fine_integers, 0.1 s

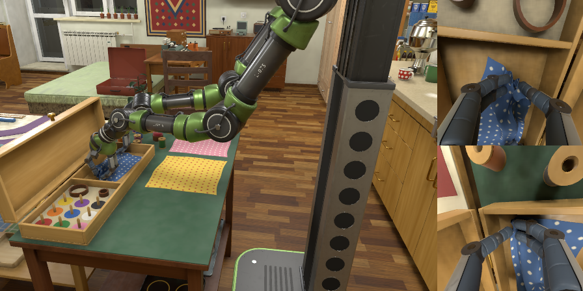R 743 -109 795, 29 0 -96, -96 2 -29, 2, tips 0 -4 142, 12 14 145, -12 15 145. L 705 84 795, 17 0 -98, 98 -2 17, 14, tips 0 22 144, 12 -8 145, -12 -11 146. Base. Camera 178 1027 1371, 11 -90 -42, -99 -13 1
74250,-10893,79509,-20401,20810,-3068,155,0,-423,14181,1152,1407,14483,-1152,1478,14501,70505,8421,79526,21529,21084,1903,1427,0,2180,14391,1152,-813,14477,-1151,-1101,14550,0,0,0

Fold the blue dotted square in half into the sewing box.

74179,-10986,79683,-20408,20813,-3070,2583,0,-2223,14580,1151,2056,14655,-1151,2164,14711,70437,8423,79588,21531,21088,1896,4177,0,3068,14580,1151,-3013,14677,-1151,-2857,14597,2,-4,-2
